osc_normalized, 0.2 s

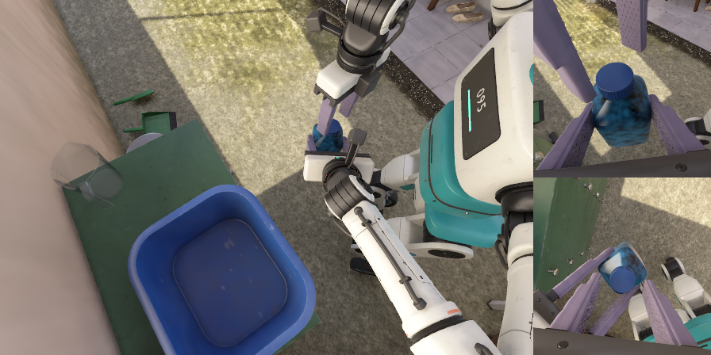R 402 50 255, 0 2 -100, -57 -82 -2, 58. L 400 57 169, 13 -75 -65, -99 -17 0, 71. Camera 458 410 767, 10 -35 -93, -97 -23 -1

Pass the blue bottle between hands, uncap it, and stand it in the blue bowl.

[0.001, 0.005, -0.050, -0.027, 0.004, -0.560, 0.09, 0.000, 0.000, 0.000, 0.000, 0.000, 0.000, 0.04]
